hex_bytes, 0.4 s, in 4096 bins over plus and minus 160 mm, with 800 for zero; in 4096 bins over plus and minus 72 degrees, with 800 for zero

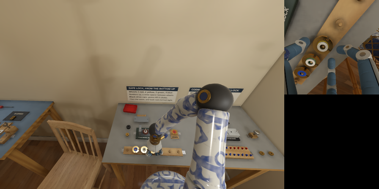R 73 767 333, 1 100 0, 8 0 -100, 50, tips 0 -58 147, 18 10 146, -18 10 147. Base. Camera 805, 0 64 77, 100 0 0

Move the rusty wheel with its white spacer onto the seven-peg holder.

7D270B5AD805802801A58800800800800800800800800800800800800
